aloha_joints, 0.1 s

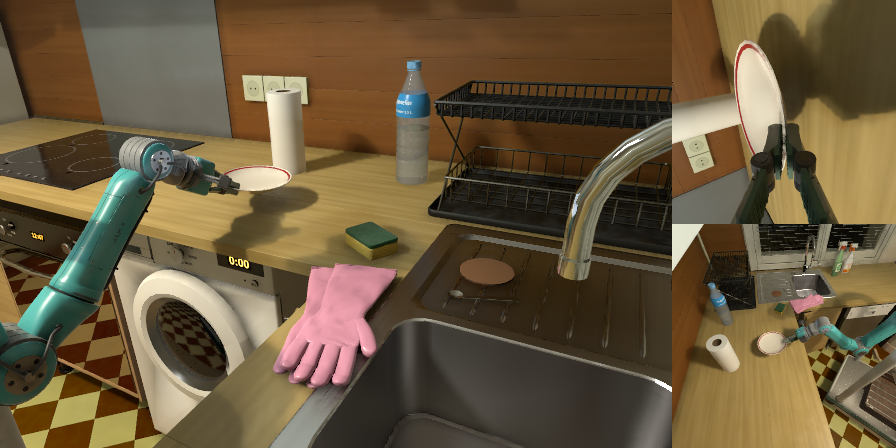R joints -40 17 117 1 -76 89, 818 442 69, 64 57 -52, -39 -35 -85, 2. Camera 773 -626 437, 23 88 -41, 96 -27 -4
[-0.699, 0.296, 2.047, 0.022, -1.321, 1.550, 0.02]

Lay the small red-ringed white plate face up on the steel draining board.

[-0.657, 0.313, 2.061, 0.035, -1.333, 1.537, 0.00]
